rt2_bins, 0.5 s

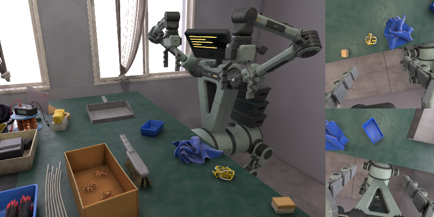R 403 57 1053, 0 0 -100, 0 -100 0, 116. L 389 516 1037, 0 0 -100, 0 -100 0, 116. Camera 928 1109 1244, -39 -86 -32, -91 41 0

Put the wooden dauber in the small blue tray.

0 128 128 128 128 128 128 0 129 148 116 128 128 121 20
